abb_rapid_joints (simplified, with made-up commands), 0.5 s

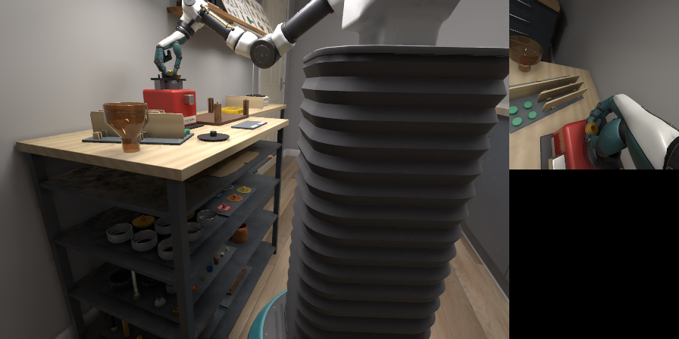R joints 46 29 77 44 -91 -28, 595 -390 1057, 0 0 -100, 89 45 0, 17, tips 14 31 124, 24 62 125, 6 64 125, -10 43 56, -22 42 51. Torso joints 417. Base. Camera 256 624 1025, 2 -95 -32, -100 -3 2
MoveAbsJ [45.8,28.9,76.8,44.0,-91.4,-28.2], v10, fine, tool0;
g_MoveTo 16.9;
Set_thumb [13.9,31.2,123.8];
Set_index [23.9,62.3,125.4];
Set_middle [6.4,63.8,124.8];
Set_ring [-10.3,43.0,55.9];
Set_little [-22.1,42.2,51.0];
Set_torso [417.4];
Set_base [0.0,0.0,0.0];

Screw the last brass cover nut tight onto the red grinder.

MoveAbsJ [63.9,24.7,48.1,41.8,-89.8,-50.2], v300, fine, tool0;
g_MoveTo 1.9;
Set_thumb [16.9,57.1,113.8];
Set_index [21.4,47.3,119.2];
Set_middle [5.4,52.8,119.8];
Set_ring [-10.6,42.7,55.5];
Set_little [-21.8,42.2,51.1];
Set_base [-0.1,-0.1,0.0];
